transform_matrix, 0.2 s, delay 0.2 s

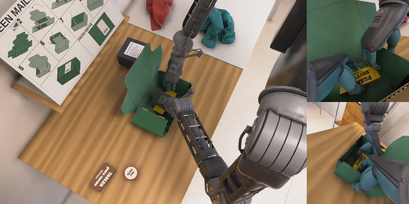R 401 -76 35, 2 -9 -100, -2 100 -9, 29, tips 15 27 125, 21 71 125, 4 70 125, -13 67 122. L 403 16 19, 1 -26 -96, -100 7 -3, 46, tips 15 -16 124, 24 -76 126, 6 -77 125, -10 -43 55. Base. Camera 161 483 1138, 23 -36 -91, -88 -47 -4
right matrix: -1.000 -0.015 0.021 0.401 -0.017 0.996 -0.091 -0.076 -0.019 -0.091 -0.996 0.035; gripper: 0.029; thumb: 0.015 0.027 0.125; index: 0.021 0.071 0.125; middle: 0.004 0.070 0.125; ring: -0.013 0.067 0.122
left matrix: -0.073 -0.997 0.009 0.403 -0.962 0.068 -0.263 0.016 0.261 -0.028 -0.965 0.019; gripper: 0.046; thumb: 0.015 -0.016 0.124; index: 0.024 -0.076 0.126; middle: 0.006 -0.077 0.125; ring: -0.010 -0.043 0.055
base: 0.000 0.000 0.000

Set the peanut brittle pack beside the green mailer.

right matrix: -1.000 -0.015 0.019 0.401 -0.016 0.995 -0.094 -0.083 -0.017 -0.094 -0.995 0.029; gripper: 0.002; thumb: 0.018 0.059 0.113; index: 0.021 0.051 0.120; middle: 0.004 0.059 0.121; ring: -0.012 0.060 0.120
left matrix: -0.074 -0.997 0.009 0.403 -0.962 0.069 -0.263 0.016 0.261 -0.028 -0.965 0.019; gripper: 0.031; thumb: 0.015 -0.027 0.123; index: 0.023 -0.070 0.125; middle: 0.006 -0.073 0.125; ring: -0.010 -0.043 0.056
